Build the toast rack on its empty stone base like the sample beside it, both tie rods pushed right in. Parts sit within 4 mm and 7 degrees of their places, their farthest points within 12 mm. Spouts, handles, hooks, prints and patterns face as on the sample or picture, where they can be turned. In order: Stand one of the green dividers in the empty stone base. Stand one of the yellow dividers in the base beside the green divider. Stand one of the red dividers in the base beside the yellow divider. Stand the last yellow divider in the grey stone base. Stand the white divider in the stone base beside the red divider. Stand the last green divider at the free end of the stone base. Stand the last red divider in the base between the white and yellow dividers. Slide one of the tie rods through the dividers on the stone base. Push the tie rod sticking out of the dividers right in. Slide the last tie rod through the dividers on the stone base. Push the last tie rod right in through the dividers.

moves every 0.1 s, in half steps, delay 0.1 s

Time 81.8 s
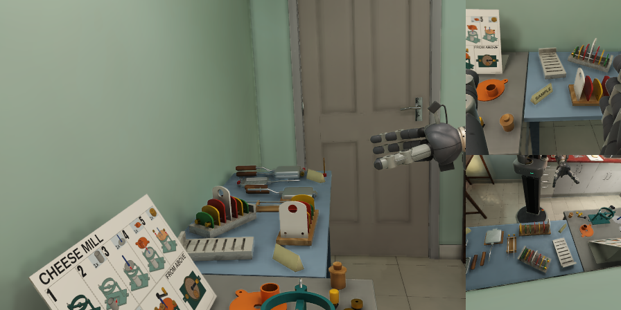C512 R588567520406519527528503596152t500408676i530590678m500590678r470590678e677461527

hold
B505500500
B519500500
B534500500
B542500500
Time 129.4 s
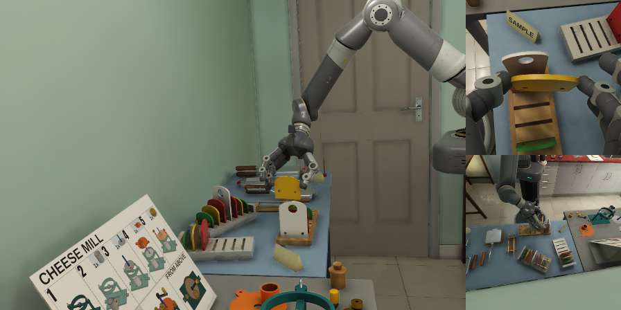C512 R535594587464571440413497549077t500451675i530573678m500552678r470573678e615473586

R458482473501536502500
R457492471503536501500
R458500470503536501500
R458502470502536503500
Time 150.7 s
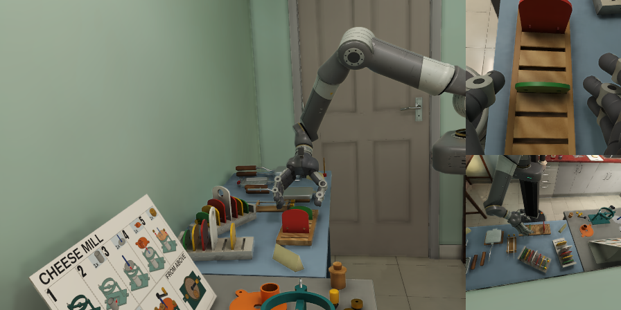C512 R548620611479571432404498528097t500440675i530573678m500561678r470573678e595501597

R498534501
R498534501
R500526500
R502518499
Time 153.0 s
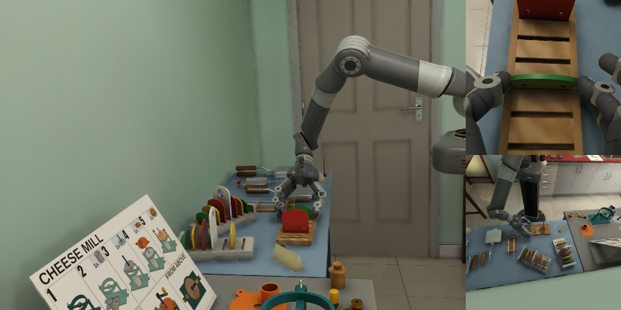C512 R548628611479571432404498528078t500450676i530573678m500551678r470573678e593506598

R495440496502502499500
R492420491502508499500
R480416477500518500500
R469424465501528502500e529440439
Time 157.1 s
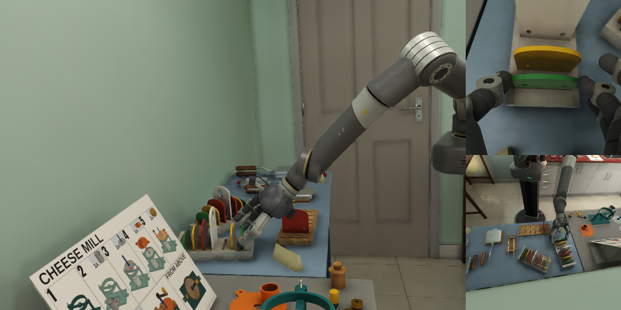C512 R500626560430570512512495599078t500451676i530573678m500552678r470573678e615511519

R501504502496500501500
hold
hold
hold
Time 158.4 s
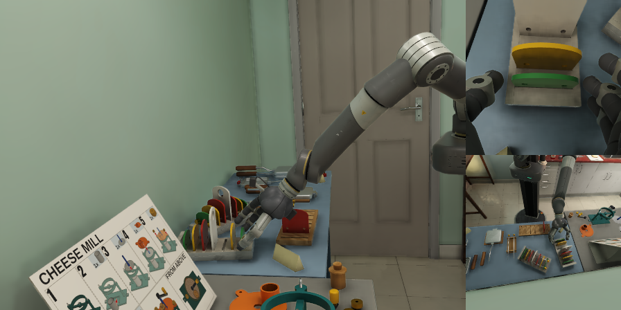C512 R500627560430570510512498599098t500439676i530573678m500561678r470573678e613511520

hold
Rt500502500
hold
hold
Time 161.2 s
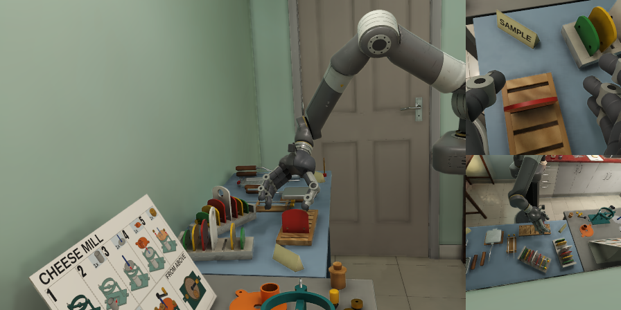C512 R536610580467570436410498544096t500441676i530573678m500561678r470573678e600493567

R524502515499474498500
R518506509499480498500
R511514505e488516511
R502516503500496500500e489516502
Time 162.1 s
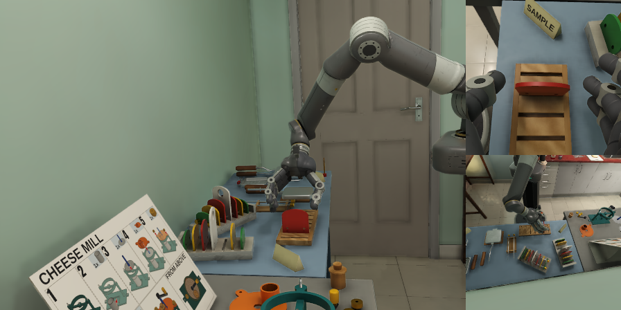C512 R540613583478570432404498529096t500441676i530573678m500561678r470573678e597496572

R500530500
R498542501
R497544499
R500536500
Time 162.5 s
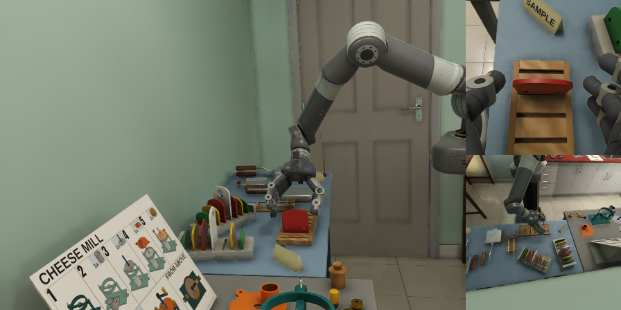C512 R540620583478570431404499529096t500441676i530573678m500561678r470573678e594501574

R500522500
hold
R500502500
hold
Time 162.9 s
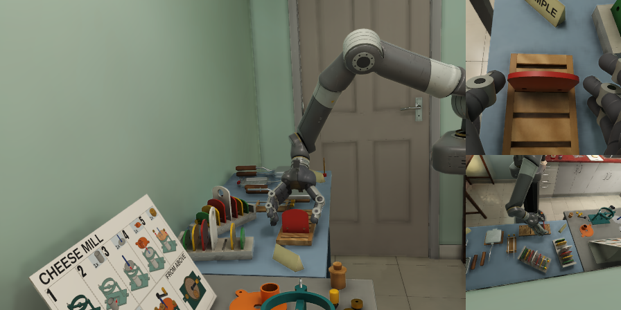C512 R540624582478570432404498529096t500441676i530573678m500561678r470573678e593503574

hold
Rt500507500m500493500
hold
Rm500493500
Rt500504499m500493500
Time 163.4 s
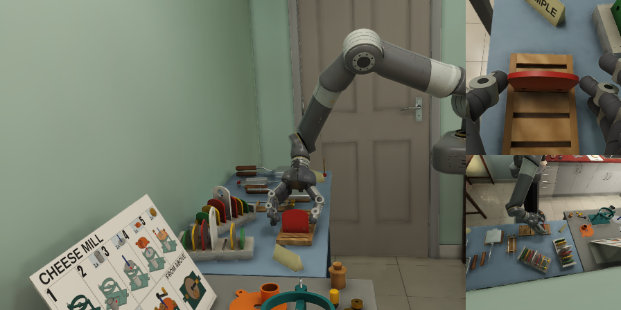C512 R540624582478570432404498529084t500446676i530573678m500554678r470573678e593503574

Rt500503499m500493500
Rm500493499
Rt500504499m500493499
Rt500506499m500494500
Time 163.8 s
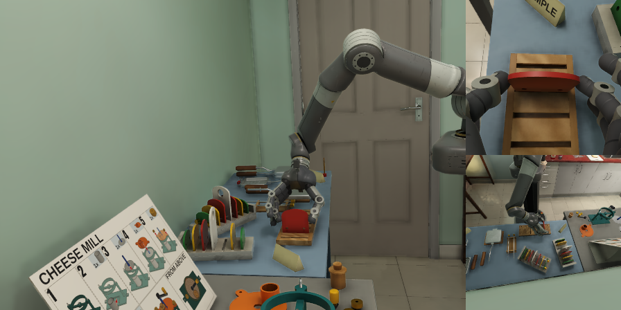C512 R540624582478570432404498529079t500448675i530573678m500550678r470573678e593503574

Rt500507499
Rt500508500
hold
Rt500506501
R500498500
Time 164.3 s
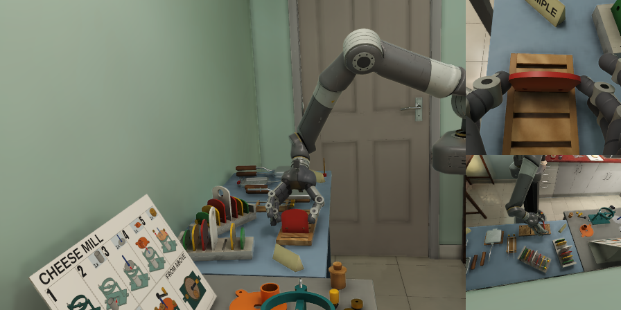C512 R540624582478570432404498529078t500450675i530573678m500551678r470573678e593503574

R500484500e504492492
R497468499500502500500e510480491
R487452495500512500500e518468480
R473444489501522502500e525462466
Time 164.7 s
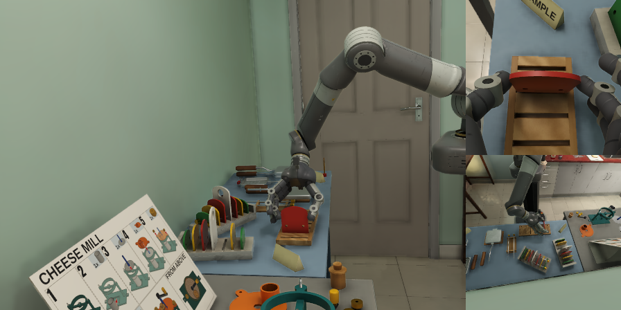C512 R540621582478570432405499530078t500450676i530573678m500551678r470573678e594501573

R462448482501528502500
R456456481501534502500
R454464482501536502500
R456468481504536502500
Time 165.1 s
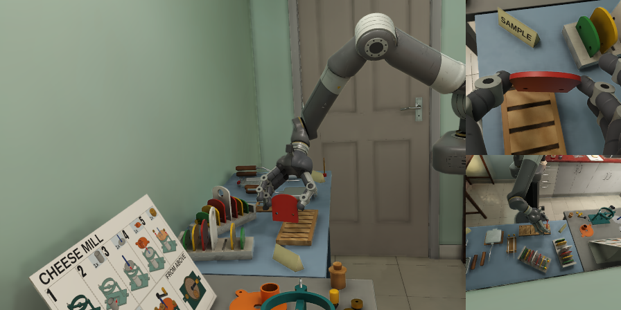C512 R532610579464570438413498549078t500450676i530573678m500551678r470573678e600494564

R455474480504536502500
R454476478501536502500e527494436
R453478481501536502500e526500434
R453482481504536502500
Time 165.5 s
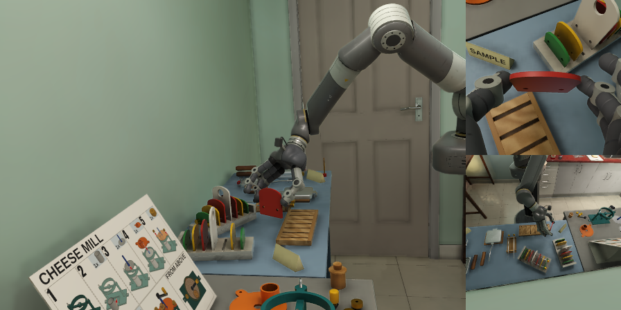C512 R521603575448570452429496570078t500450676i530573678m500551678r470573678e606490552

R453484481504536502500
R452486479502536503500
R452488479502536503500
R453492481504538502500
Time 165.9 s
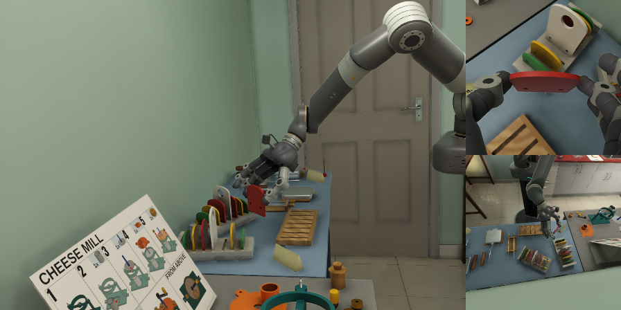C512 R509599571435570470454494588078t500450676i530573678m500551678r470573678e613492536

R452496479504538502500
R452500479504536502500e517530447
R452506479504536502500e512536453
R451512478504536502500e507534464
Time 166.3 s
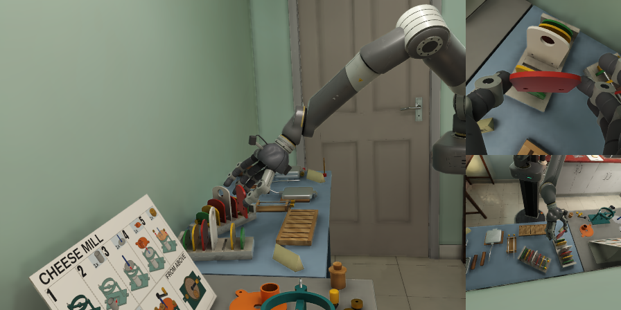C512 R499599567429570491480493598078t500450676i530573678m500551678r470573678e617497526

R451526478504536502500e496536476
R453538481504534502500e485536488
R464550486501528502500e478542493
R474558491501520502500
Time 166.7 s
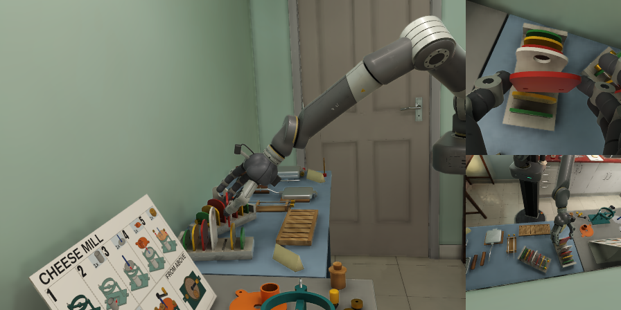C512 R489605562429569510505491599078t500450676i530573678m500551678r470573678e614505523

R487552495
R493540497
R500528500501500502500
R501520502
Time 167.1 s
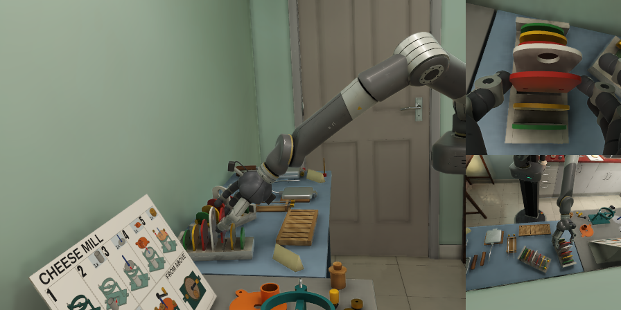C512 R486615562429569515512490599078t500450676i530573678m500551678r470573678e612514520

R500510500500500500500
hold
hold
hold
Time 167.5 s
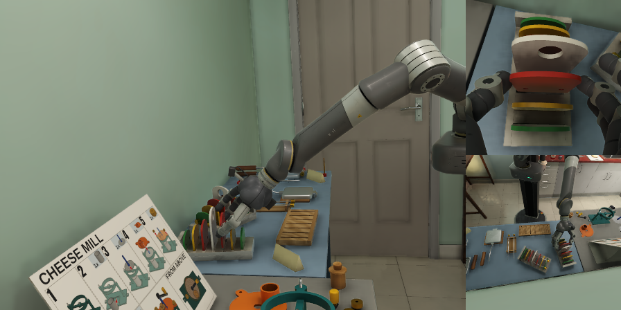C512 R486617562429569515512490599078t500450676i530573678m500551678r470573678e611515520

R502502499
R502506499
R500510500
R499510498
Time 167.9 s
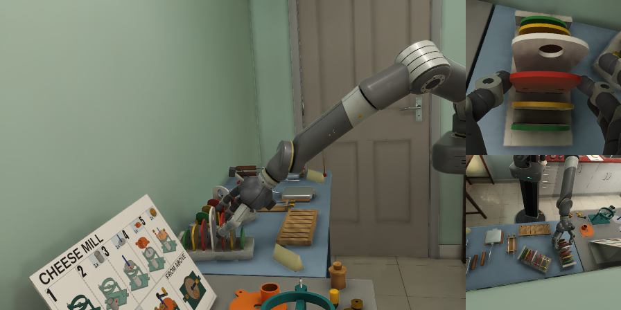C512 R486618561429569515512491599078t500450676i530573678m500551678r470573678e611516519

R501508497
R499504496
R500506500494500499500
R502510506488502501500
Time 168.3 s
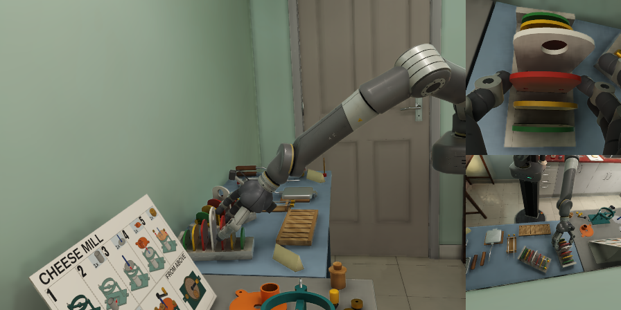C512 R486620561429569515512491599078t500451676i530573678m500552678r470573678e611517520

R500510507488500501500
R501508504491498501500
hold
hold
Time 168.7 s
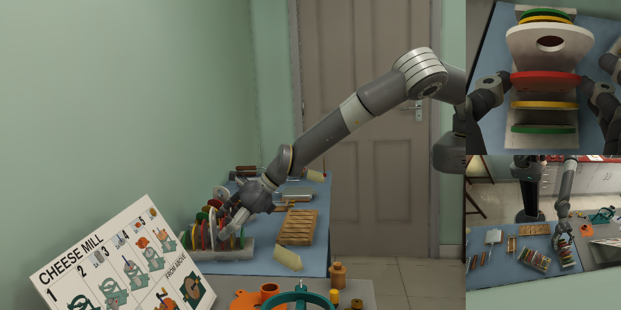C512 R486622562429570510512498599078t500451676i530573678m500552678r470573678e610520520

hold
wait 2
Rt500490500m500507500
hold
Rt500490500m500507500
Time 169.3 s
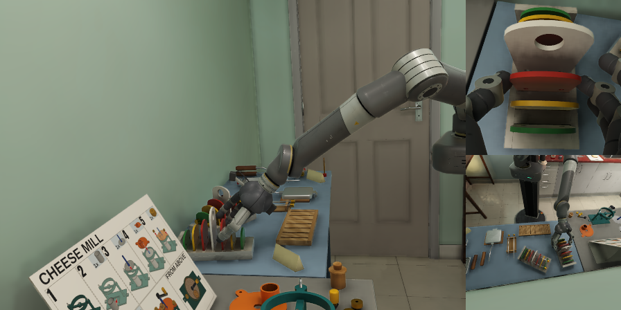C512 R486622562429570510512498599083t500447676i530573678m500554679r470573678e610520520

Rt500490499m500507499
Rm500507499
Rt500495500m500505500
hold
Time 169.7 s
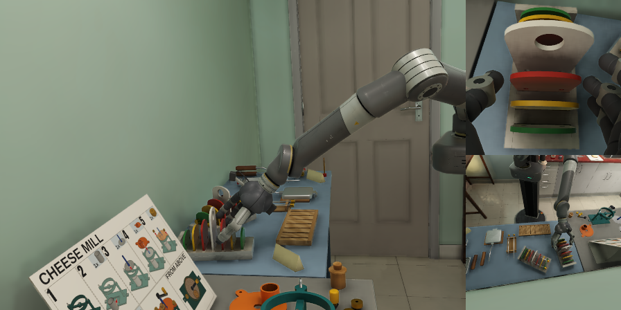C512 R486622562429570510512499599102t500437675i530573678m500563678r470573678e610520520

hold
hold
R501482502t500502500i500495500m500496500r500495500
R501460502t500510500i500488500m500488500r500488500
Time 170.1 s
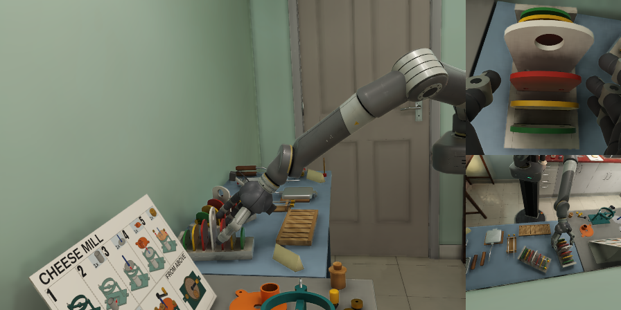C512 R486621562429570510512498599106t500435676i530573678m500564678r470573678e610518520

R502434503t500509500i500488500r500488500
R506424513501502497500t500506500i500488500m500488500r500488500
R524448546499502488500i500487500m500488500r500487500
R542486580497502481500t500502500i500488500m500488500r500488500e489436566
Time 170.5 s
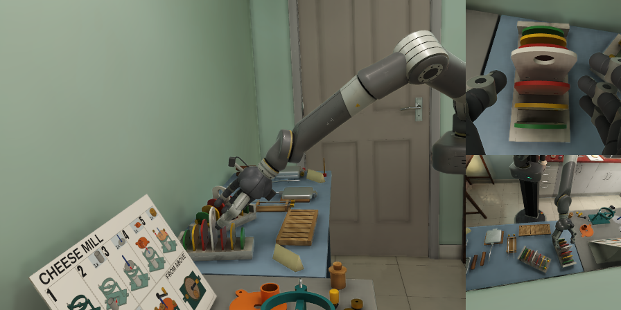C512 R487608564430571510513498599084t500443676i530558678m500551678r470558678e612502528

R550506596494502477500t500505500i500488500m500488500r500488500e484460559
R553510597496504476500t500507500i500488500m500488500r500488500e484474552
R552508595496504476500t500510500i500488500m500488500r500488500e482484546
R552508595496504476500t500512500i500488500m500495500r500488500e480494542
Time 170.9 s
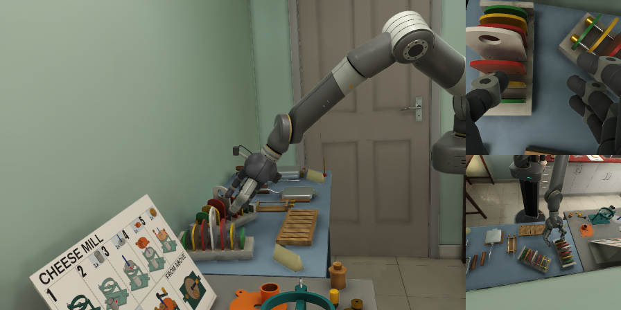C512 R498609584443581510515498599065t500448676i530543678m500536678r470543678e608496539

R550508596496502476500t500512500i500488500m500494500r500488500e479500541
R552510595496502476500t500512500i500495500r500495500
R551510593496504476500t500512500i500495500r500495500
R549512595496504476500t500503500i500498500m500497500r500498500
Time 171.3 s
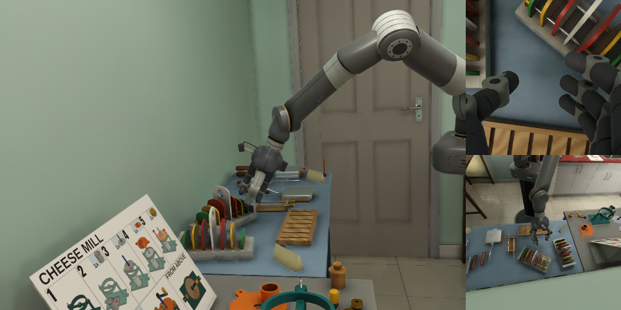C512 R510611605458590508516499599045t500461676i530532678m500529678r470532678e603495549

R549512595496502476500t500511497i500492499m500493498r500492499
R549512595496502476500t500502500i500499500m500499500r500499500
R548512593497502478500t500510498i500496499m500497499r500496499e471526551
R551516593497504478500t500501501i500501501m500504501r500501501
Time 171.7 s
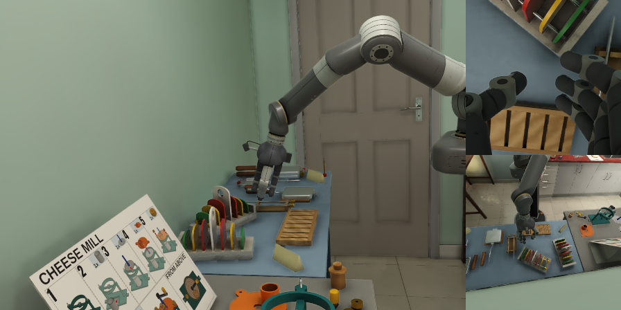C512 R519613624472596507518498598033t500468675i530527678m500525677r470527678e599497558

R550518592497504478500
R548520593497502478500
R545522585497502478500
R540526574497502481500
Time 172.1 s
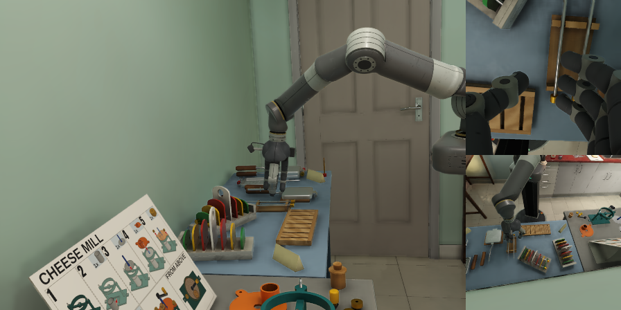C512 R532618647491600505520497598035t500470676i530528678m500528678r470528678e591506575

R530528555498502487500
R520528537499502491500
R510524518
R502520503
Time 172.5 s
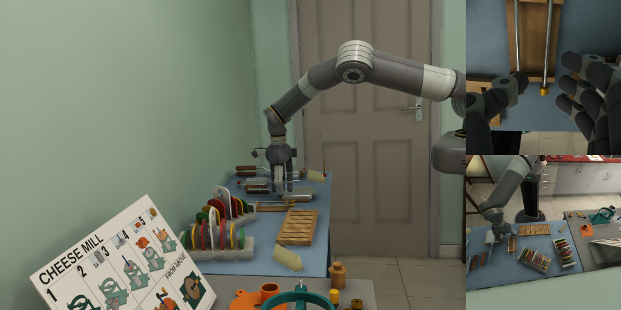C512 R538623657501600503521497598036t500470676i530528678m500529678r470529678e589511583

R500510500
R500502500
hold
hold
Rt500510500i500492500m500490500r500502500
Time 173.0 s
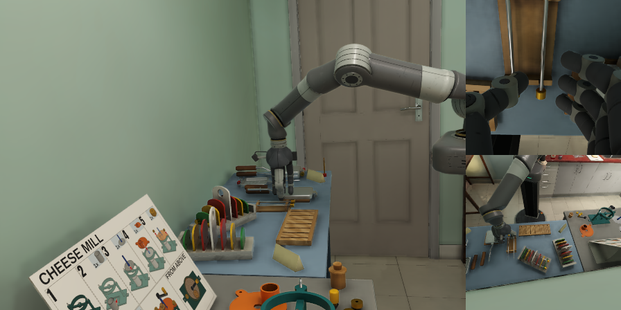C512 R538626658501600503521497598036t500470676i530528678m500529678r470529678e588513583

hold
hold
hold
hold
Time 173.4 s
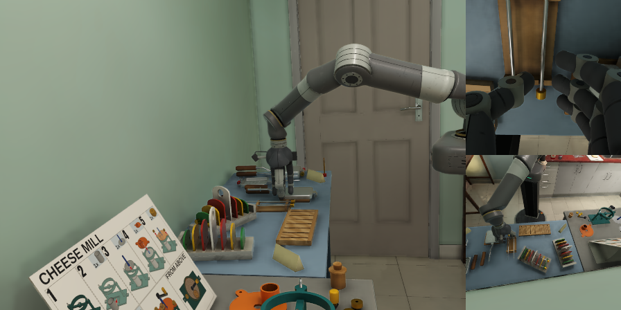C512 R538626658501600503521497598017t500478676i530521678m500519678r470530679e589513583

hold
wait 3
R500510500e495512496
R500522500
R502530499
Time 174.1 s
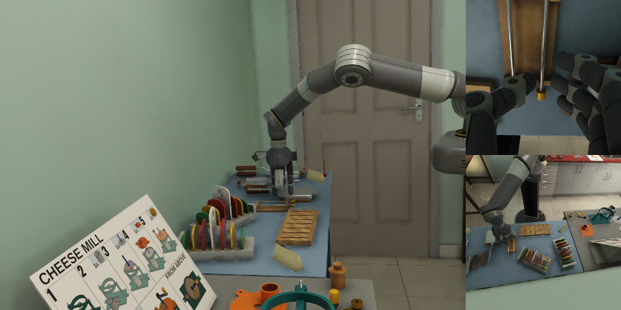C512 R538627658501600503521497598016t500479676i530521678m500519678r470530679e588515583

R500530500
R500522500
R502514499
hold
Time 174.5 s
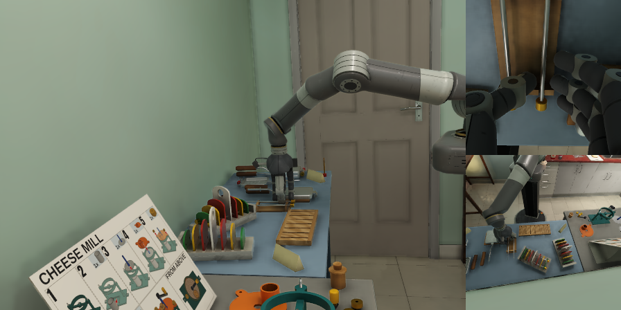C512 R538633658501600503521497598016t500479676i530521678m500519678r470530679e587517584

R500502500
hold
hold
Rt500508500m500490498
Rm500488497
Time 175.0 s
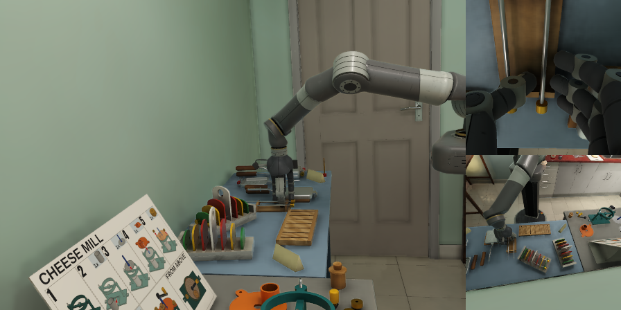C512 R538634658501600503521497598015t500480676i530521678m500518678r470530679e587518584

Rm500489497
Rm500493498
Rt500505500m500490497
Rt500507499m500487496
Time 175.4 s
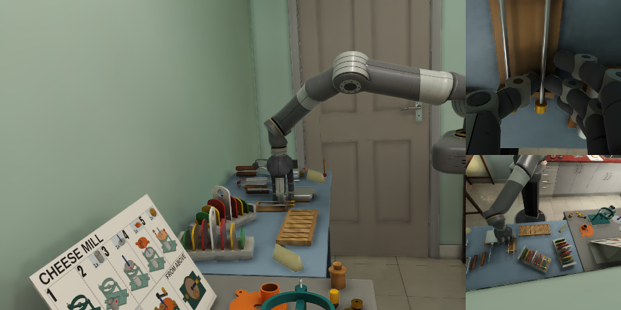C512 R538634658501600503521497598002t500485676i530521678m500510677r470530679e587518584

Rt500509498m500486495
Rt500511496m500485493
Rt500512495
Rt500514493
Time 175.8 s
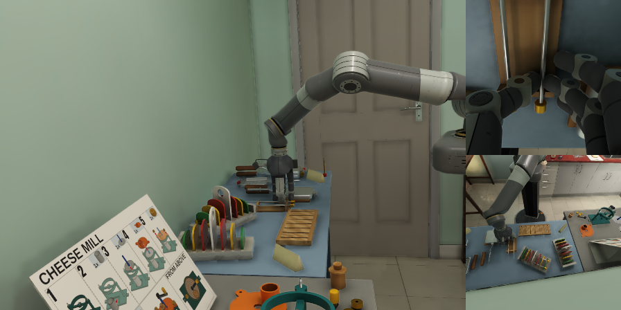C512 R538633658501600503521497598000t500486677i530521678m500509677r470530679e587518584

hold
hold
R500482500
R501462494
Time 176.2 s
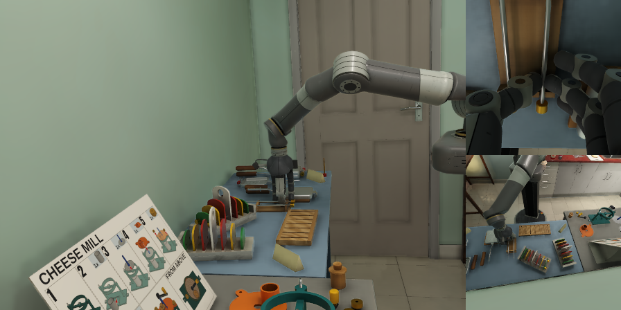C512 R538633658501600503521497598000t500488676i530521678m500511678r470530679e587517583

R501442473
R504434449503498501500
R503438423504498499500
R506452405504498499500e528458409
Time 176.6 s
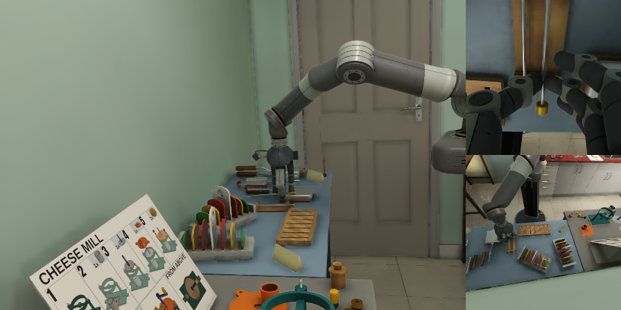C512 R538622652500600504520496598000t500488676i530521678m500511678r470530679e590509577

R507464399504496499500
R506472395504496499500
R508478393504496499500
R507484392507496500500
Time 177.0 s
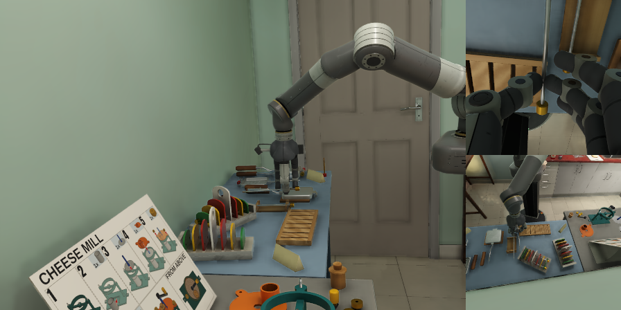C512 R540613627499600508518492598000t500488676i530521678m500511678r470530679e600498553

R507490392507496500500
R506492390504496499500e545496419
R505496393504496499500e544502422
R505504393504496499500e545506427
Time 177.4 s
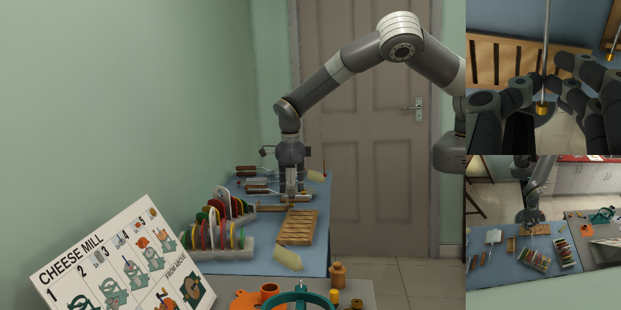C512 R542611603498599513515487598000t500488676i530521678m500511678r470530679e610497535

R507510392504496499500e545510431
R508514393504496499500e546516433
R506522395506496501500
R506532402504496502500
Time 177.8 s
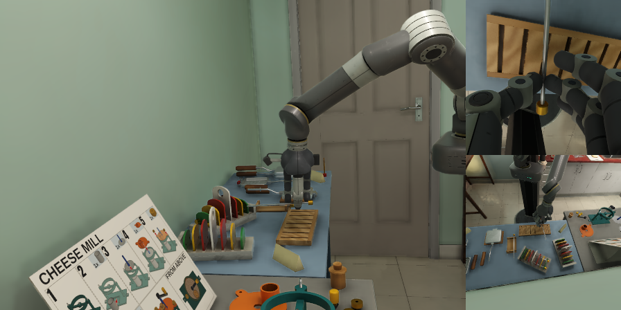C512 R543613583498599517512484598000t500488676i530521678m500511678r470530679e618499523

R506540419503498501500
R503546440502498499500
R501544466
R501538487
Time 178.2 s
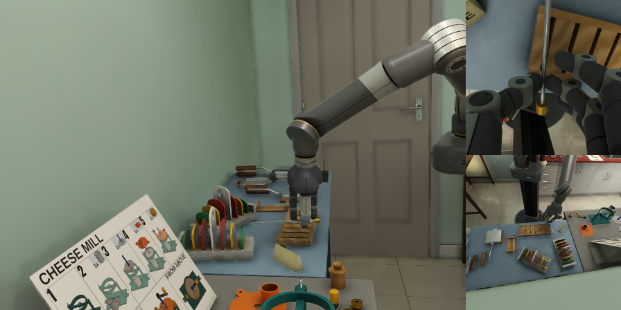C512 R545623563497598520510481598000t500488676i530521678m500511678r470530679e624507512

R499528498
R498520501
R494510502
R491502501
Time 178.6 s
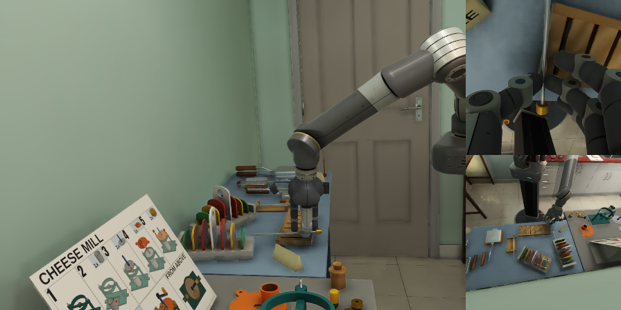C512 R544628563497598519510481598000t500488676i530521678m500511678r470530679e622510512

R491500501
R491500501501500502500
hold
hold
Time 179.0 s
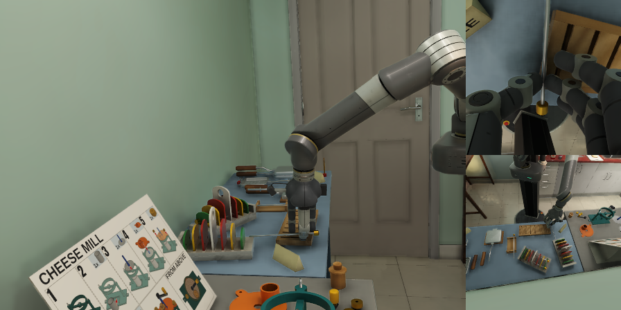C512 R542629563496598520510481598000t500488676i530521678m500511678r470530679e622511512

hold
R497498499
R494498499500502500500
R493498500
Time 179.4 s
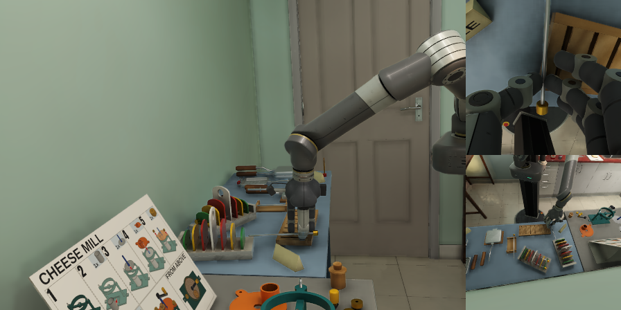C512 R542628563496598520510481598000t500488676i530521678m500511678r470530679e621511512

R489500502
R488500503
R485500503
R484498501
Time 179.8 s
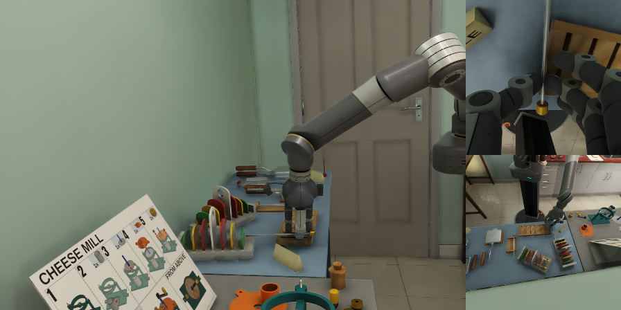C512 R540628563497598520511481597000t500488676i530521678m500511678r470530679e620512513

R485498503
R491500501
hold
R500500500
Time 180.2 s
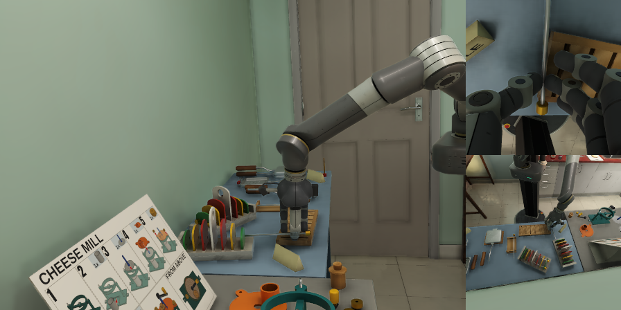C512 R537628563497598520511481597000t500488676i530521678m500511678r470530679e618513514

hold
R498498501
R488498503
R476500504
